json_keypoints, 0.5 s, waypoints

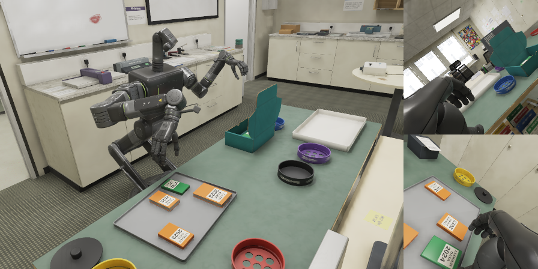R 557 -427 133, 11 -4 -99, 16 -99 6, 70, tips 15 5 125, 21 89 126, 4 89 125, -13 89 122, -27 90 109. L 271 534 205, 54 -20 -82, -77 28 -57, 45, tips 15 -17 124, 21 -77 125, 4 -77 125, -12 -78 122, -28 -80 109. Base. Camera 1223 -1036 654, -58 69 -43, 78 63 -3
{"right": {"points": [544.5, -422.2, 252.4, 550.1, -383.0, 130.6, 564.1, -471.6, 135.8], "thumb": [14.9, 4.6, 124.7], "index": [21.1, 89.5, 125.5], "middle": [4.2, 89.3, 125.3], "ring": [-12.8, 89.5, 121.7], "little": [-27.5, 90.1, 108.9]}, "left": {"points": [206.0, 558.1, 303.4, 245.7, 543.3, 186.5, 295.6, 525.0, 223.8], "thumb": [15.0, -16.9, 124.2], "index": [20.9, -76.8, 125.0], "middle": [4.2, -77.2, 125.2], "ring": [-12.4, -77.9, 121.6], "little": [-27.8, -79.6, 108.8]}, "base": [0.0, 0.0, 0.000]}

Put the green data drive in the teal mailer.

{"right": {"points": [577.0, -431.2, 156.4, 570.0, -386.5, 36.6, 584.2, -475.1, 36.3], "thumb": [14.9, 4.3, 124.7], "index": [21.0, 89.6, 125.5], "middle": [4.2, 89.5, 125.4], "ring": [-12.8, 89.3, 121.7], "little": [-27.5, 90.7, 108.8]}, "left": {"points": [207.0, 558.0, 303.5, 246.4, 543.2, 186.5, 296.4, 524.8, 223.7], "thumb": [15.2, -16.7, 123.9], "middle": [4.2, -77.1, 125.9], "ring": [-12.4, -77.8, 121.5], "little": [-27.7, -79.6, 108.8]}, "base": [0.1, -0.1, 0.000]}
